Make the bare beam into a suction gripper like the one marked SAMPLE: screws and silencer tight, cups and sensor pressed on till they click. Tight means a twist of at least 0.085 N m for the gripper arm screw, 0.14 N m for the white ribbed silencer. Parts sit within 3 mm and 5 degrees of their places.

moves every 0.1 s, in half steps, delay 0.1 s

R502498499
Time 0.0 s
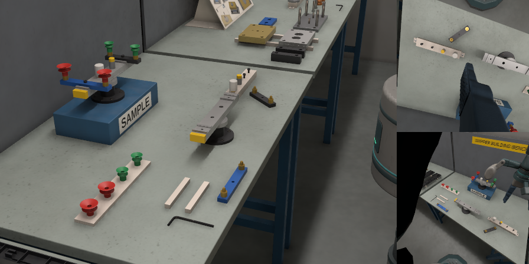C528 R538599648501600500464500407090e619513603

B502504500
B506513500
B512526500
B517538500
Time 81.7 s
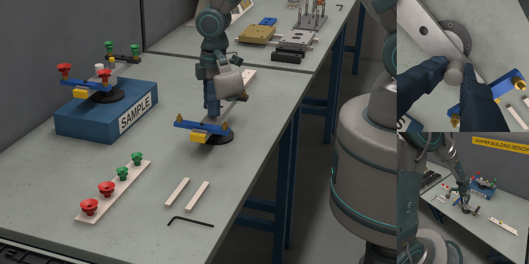C528 R507666583500600501513501401024e560524564

R492500502501594502500
R493500504501594502500
R494500505501588502512
R497500504501556502500
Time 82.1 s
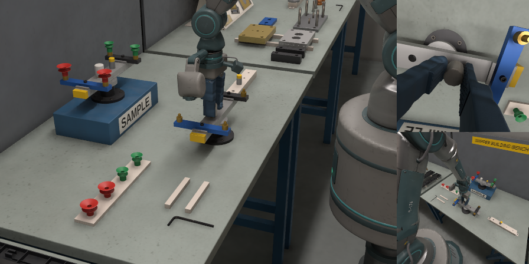C528 R505666583501600501447501415024e559525565

hold
hold
hold
R505498496498500501500
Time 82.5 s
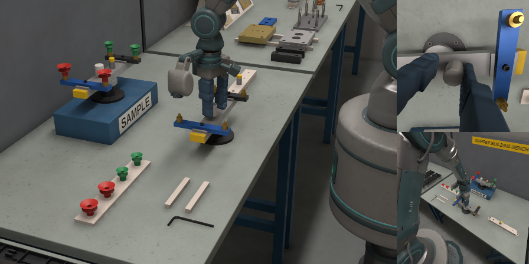C528 R504666583500600501433501425036e558525565

R507496488
R511494486
R511494486
R509496491
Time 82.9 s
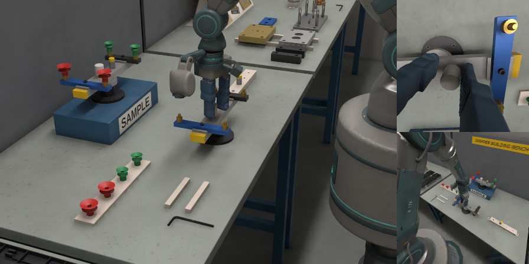C528 R505666581500600500433500425036e559525564

hold
hold
hold
R507498505
R508498512
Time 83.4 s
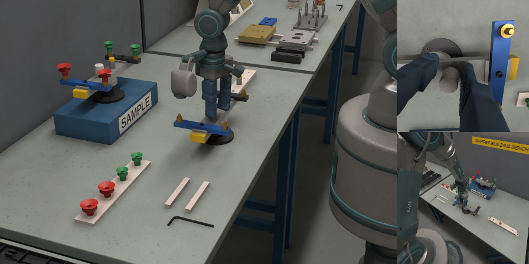C528 R506666581500600500433500425036e560524563

R494498521
R481498529
R478498528
R482496522
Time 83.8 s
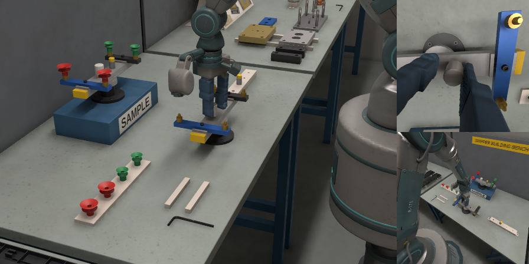C528 R503666584500600500434500425036e559525565

R488496508
R497496495
R518498478
R538498468
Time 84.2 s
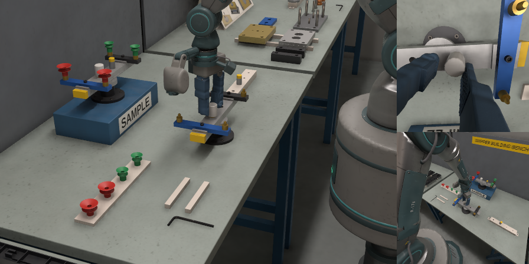C528 R502666585500600500433500425036e557526566

R535498481
R516498501
R494498519
R479498530
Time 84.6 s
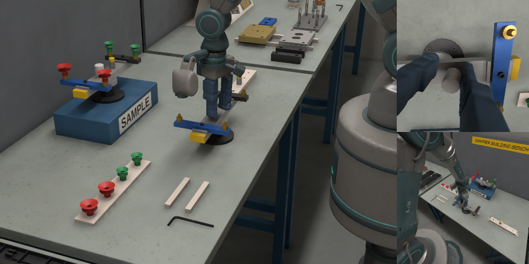C528 R506665581500600500434500425036e560524564

R476498529
R482498522
R490498507
R497498495
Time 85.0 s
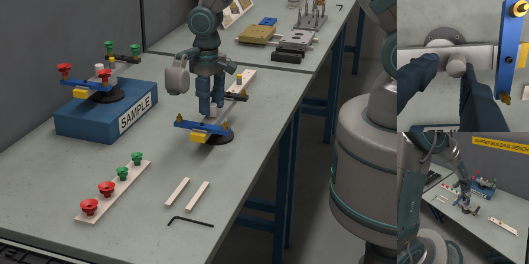C528 R502666585500600500433500425036e558526566

R518498478
R536498469
R535496481
R517496503
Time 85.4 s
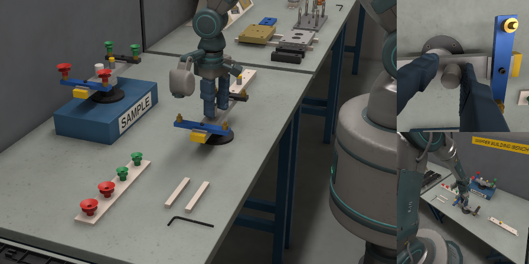C528 R506666581500600500433500425036e559525564

R494498519
R479498530
R477498531
R482498522
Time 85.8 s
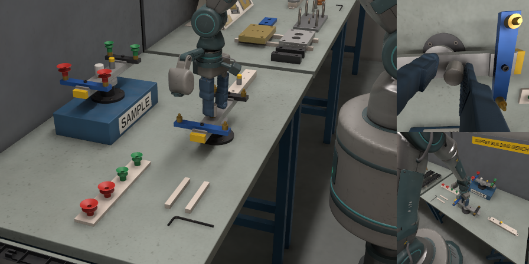C528 R503665584500600500434500425036e559525565

R490498507
R497498495
R518498478
R536498469
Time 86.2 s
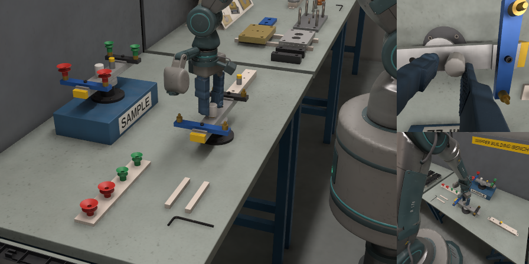C528 R502666585500600500433500425036e557526566

R533498482
R517498503
R494498519
R481498529
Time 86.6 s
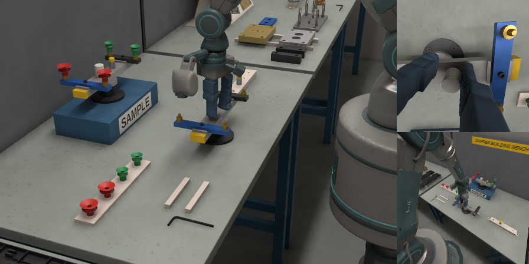C528 R506665581500600500434500425036e560524564

R477498531
R482498522
R490498507
R497498495
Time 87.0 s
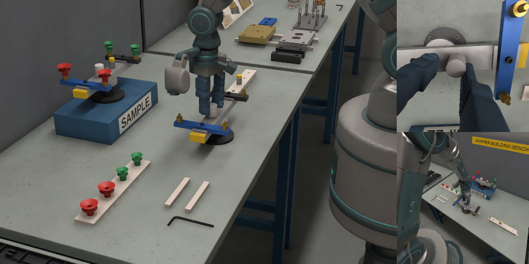C528 R502666585500600500433500425036e558526566

R518498478
R536498469
R533496482
R517496503
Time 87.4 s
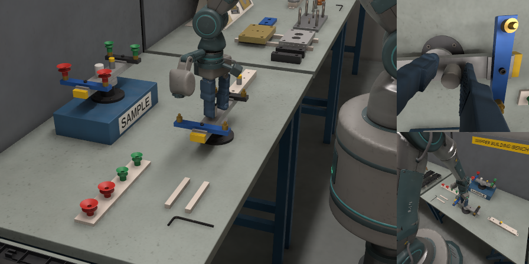C528 R506666581500600500433500425036e559525564

R494498519
R481500529
R477498531
R482498522
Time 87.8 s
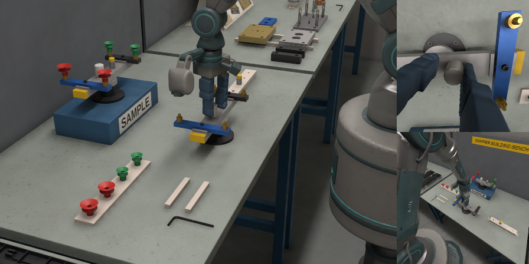C528 R503665584500600500434500425036e559525565

R488498508
R497498495
R518498478
R536498469
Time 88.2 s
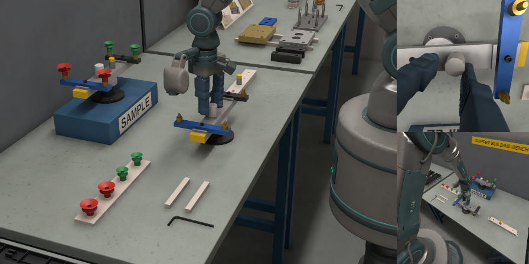C528 R502666585500600500433500425036e557526566

R535498481
R519498502
R494498519
R479498530
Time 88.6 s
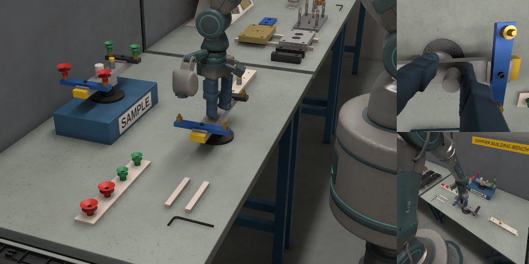C528 R507666581500600500434500425036e560524564

R477498531
R482498522
R490498507
R497498495
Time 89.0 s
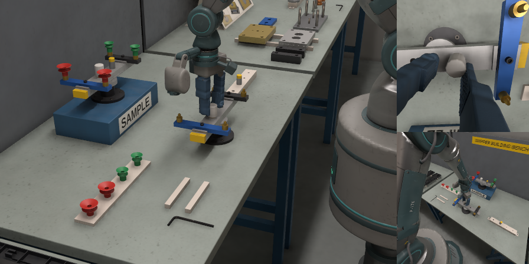C528 R502666585500600500433500425036e558526566

R518498478
R536498469
R533496482
R517496503
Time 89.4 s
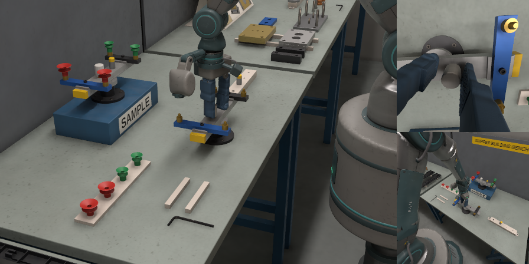C528 R506666581500600500433500425036e559525564

R494498519
R481500529
R477498531
R482498522
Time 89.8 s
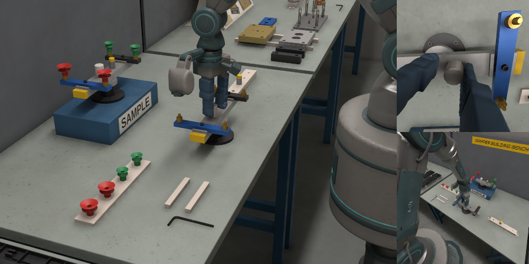C528 R503665584500600500434500425036e559525565

R488498508
R497498495
R518498478
R536498469
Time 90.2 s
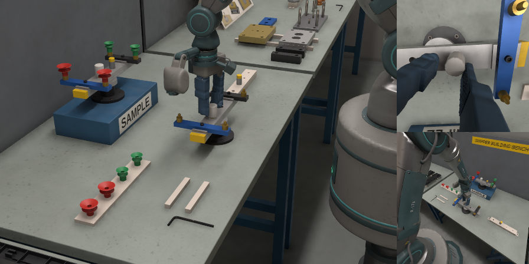C528 R502666585500600500433500425036e557526566

R531498476
hold
R502498499
hold
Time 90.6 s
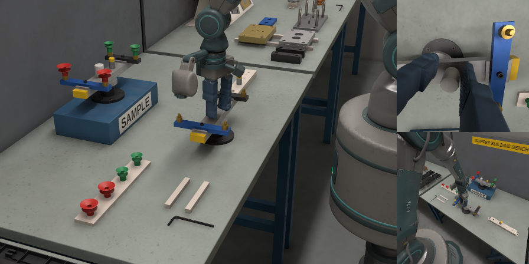C528 R506666581500600500433500425036e560524564

hold
R506498504
R507498510
R494498521
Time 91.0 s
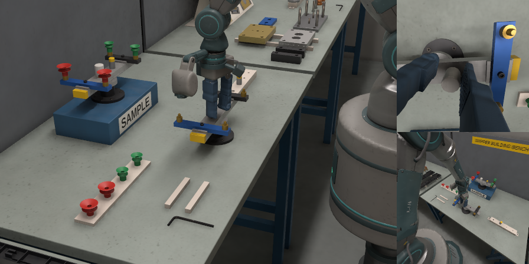C528 R507666581500600500433500425036e560524564

R481498529
R476498529
R482496522
R490496507
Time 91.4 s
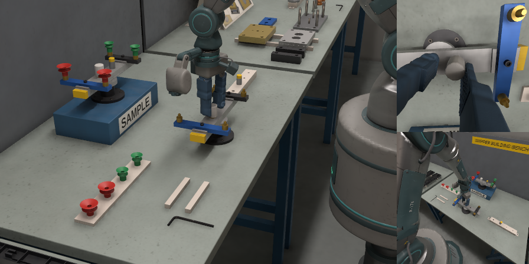C528 R502666585500600500433500425036e558526566

R499496494
R518498478
R536498469
R533498482
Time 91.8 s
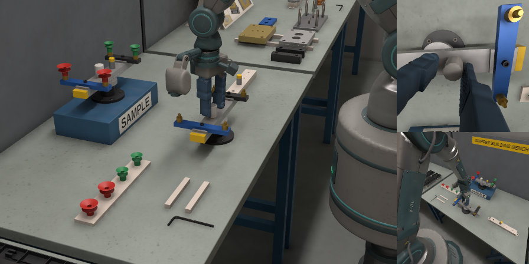C528 R504666583500600500433500425036e558526565

R518496500
R494498519
R481498529
R477498531
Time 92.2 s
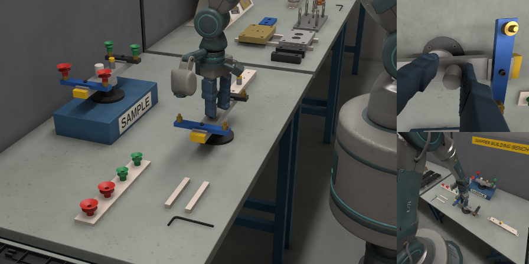C528 R505665582500600500434500425036e560524564

R482498522
R486498512
R493498499
R507498488
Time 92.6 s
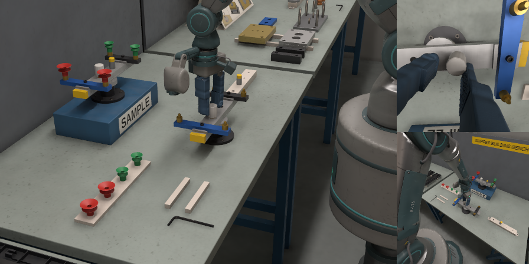C528 R501666586500600500433500425036e557526566

R517496485500500500495
R518496491
R512498497500500500464
hold
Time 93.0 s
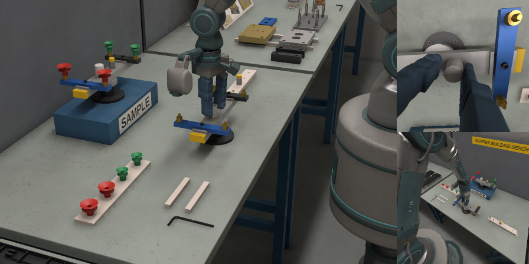C528 R504665583500600500433500425026e559525565

hold
R504498498500500500500
R504498498500504500500
R500498500500528500500
R499498503500556500500
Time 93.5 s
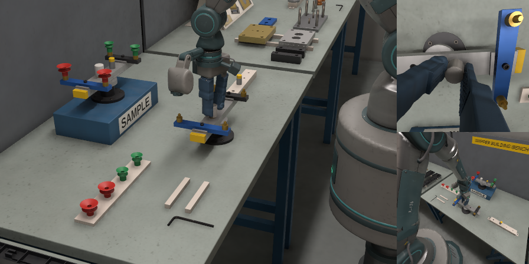C528 R504665583500600500433500426024e559525565

R498498505500570500500
R498498505500572500500
R498498505500564500500
R499498507501552502500
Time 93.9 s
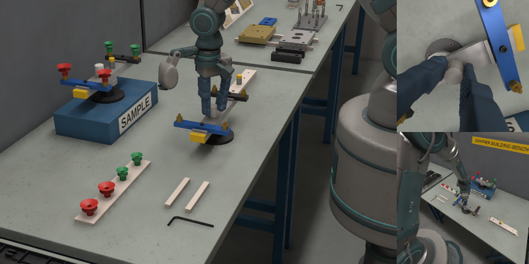C528 R503665584500600500408500462025e558526565

R500498504501530502500
hold
R502498499500502500500
hold
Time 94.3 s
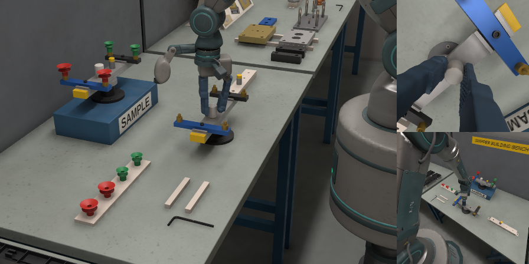C528 R503665585500600500401500485024e558526566

R501498502500506500500
R502498504500530500500
R501498506500556500500
R504498507500570500500
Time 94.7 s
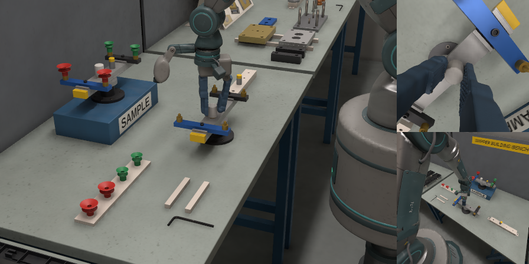C528 R503665585500600500400500494024e558526566

R504498507500572500500
R505498506500562500500
R505498506501550502500
R504498503501530502500
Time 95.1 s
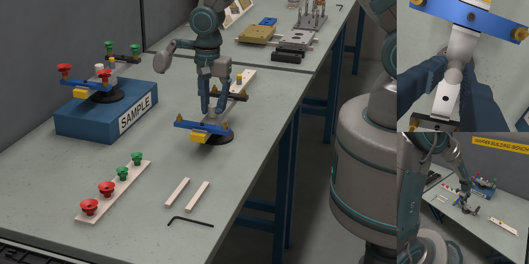C528 R503665587500600500409500541024e558526567

hold
hold
R502498499500502500512
hold
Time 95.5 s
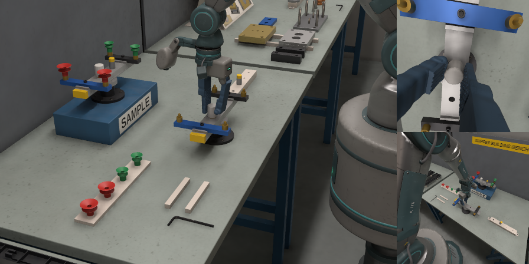C528 R504665587500600500414500552024e559526567

hold
hold
R503498501
R501498502
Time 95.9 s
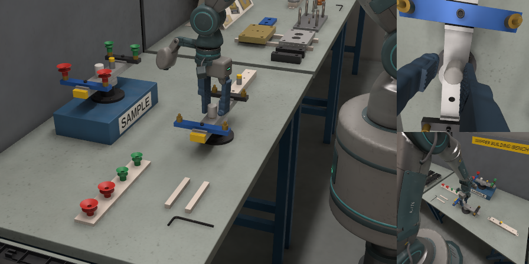C528 R503665587500600500415500552036e559526567

R498496501
R498496501
hold
hold
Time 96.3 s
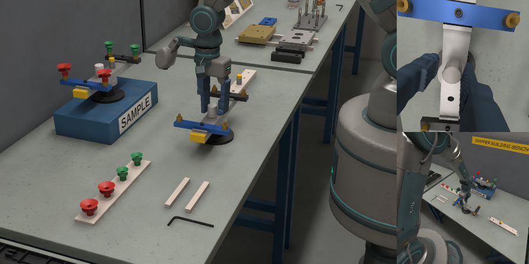C528 R503665587500600500415500552036e558526567

R502474499
R498448496500496500500
R483440484500476500500
R467448469500452500503
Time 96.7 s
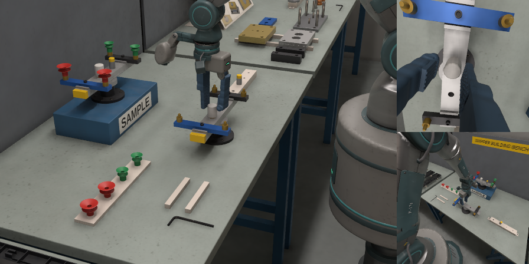C528 R503660587500600500414500551036e561524566

R450466458500440500500
R445480451500438500504
R442494446500440500500
R441498447500440500500
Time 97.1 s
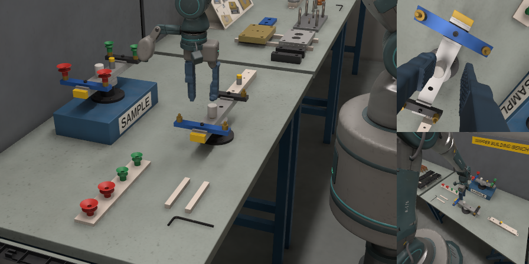C528 R493653579500600500401500514040e560523561

R441504449498438501500
R443508448498438501500
R443512448498440501500
R443516448498440501500
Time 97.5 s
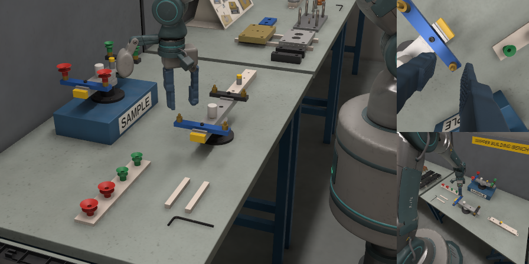C528 R480654568501600500405501469040e552528556

R445520451499440503500
R446526453499440503500
R449532454498440501500
R449538456500440500500
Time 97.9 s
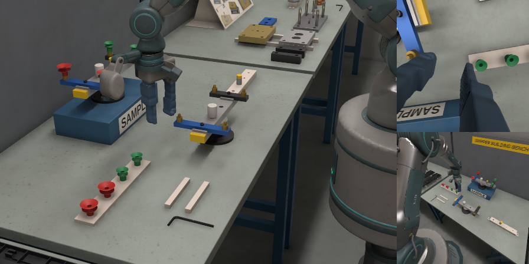C528 R468659558500600500428500430040e543536551

R457546463501448502500
R467552469499460503500
R480550483499478503500
R491540491
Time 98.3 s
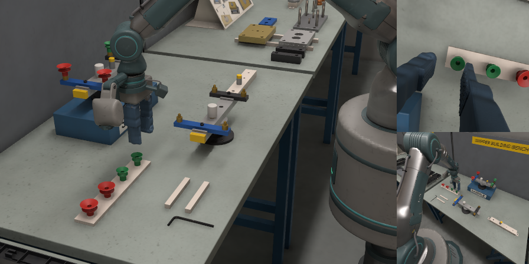C528 R458669549501600500460501408040e534547547

R499520498498500501500
R503504501
hold
hold
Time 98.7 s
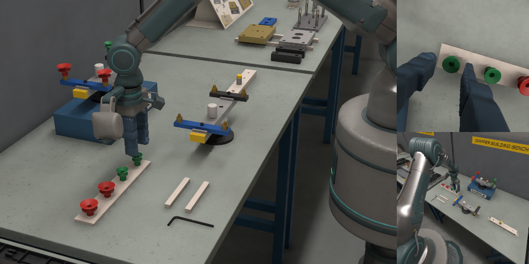C528 R456675548501600500463500407040e531551547

hold
hold
hold
R504496503
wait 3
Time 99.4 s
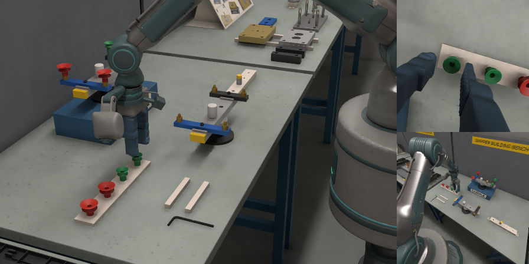C528 R456675548500600500463500407040e531551547

R501518502
R502538504
R502544504
R501530502501500502492
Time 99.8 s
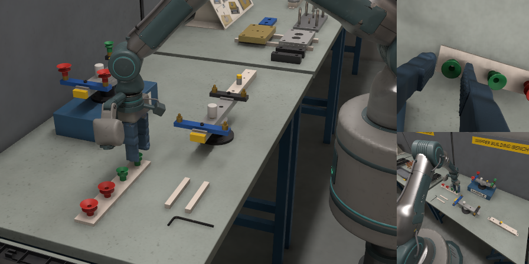C528 R456680549501600500463500407040e530553547

R504514505
R506502508
hold
hold
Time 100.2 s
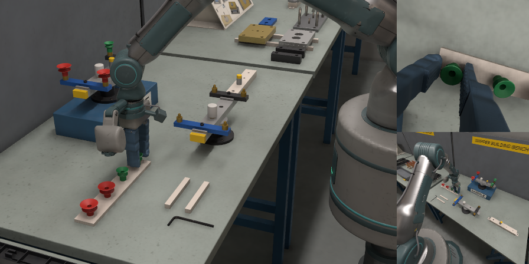C528 R457683550500600500463500407032e528556548

R503498501500500500468
hold
hold
hold
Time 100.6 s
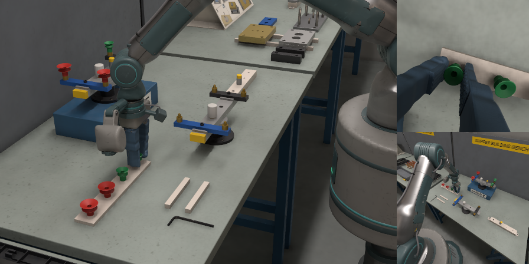C528 R457683550500600500463500407021e528556548

R502496499
R501486497
R501474497
R502466499
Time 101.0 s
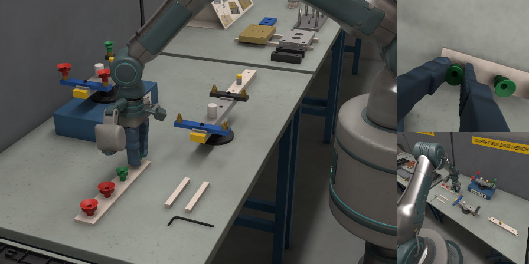C528 R457682550500600501463501407020e529555548

R502468499
R503480501
hold
hold
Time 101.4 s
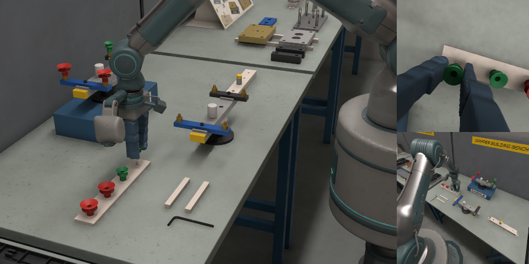C528 R457677550500600500463500407023e531552548

hold
R508474507
R515450517
R530432539502500499500
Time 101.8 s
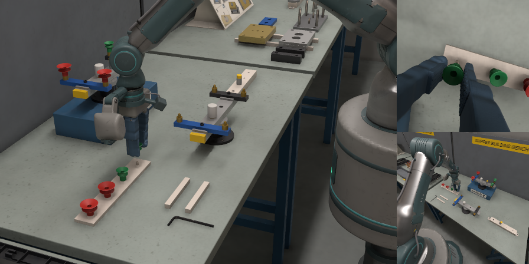C528 R457674551500600500463500407024e531551548

R546428562
R559430580502500499500
R568438589504500498500
R571450595
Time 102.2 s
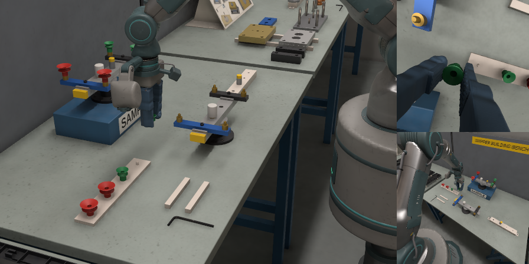C528 R467660564500600501463501407025e541539553

R573458598505500497500
R575464599
R576470601504500498500
R577476603504500498500
